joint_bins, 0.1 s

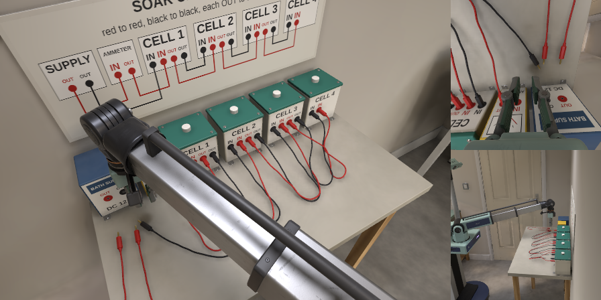R joints -22 98 215 222 0 -98 26, 876 329 96, 0 0 -100, 7 100 0, 22. Torso joints 565. Base. Camera 441 306 629, 64 -29 -72, -47 -88 -6

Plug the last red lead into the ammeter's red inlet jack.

125 128 127 127 128 128 133 57 128 128 128 128
